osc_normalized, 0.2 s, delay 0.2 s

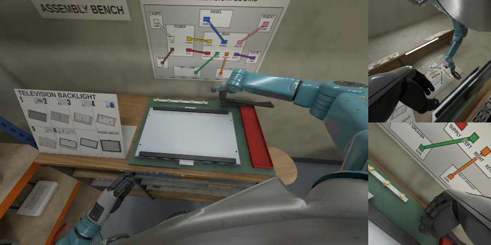R 568 -405 106, 0 -1 -100, 89 -45 0, 31, tips 16 24 124, 21 69 126, 4 70 126. L 302 99 112, 56 -66 -50, -33 38 -87, 20, tips 15 -29 124, 21 -64 125, 4 -64 125. Base. Head -20 52. Camera 113 -26 619, 58 -21 -79, -34 -94 0

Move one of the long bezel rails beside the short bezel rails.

[0.047, 0.283, 0.000, 0.000, 0.001, 0.026, 0.36, 0.000, 0.000, 0.000, 0.000, 0.000, 0.000, 0.000, 0.000, 0.000, 0.000, 0.000, 0.000, 0.000, 0.000, 0.000, 0.58, 0.000, 0.000, 0.000, 0.000, 0.000, 0.000, 0.000, 0.000, 0.000, 0.000, 0.000, 0.000, 0.000, 0.000]
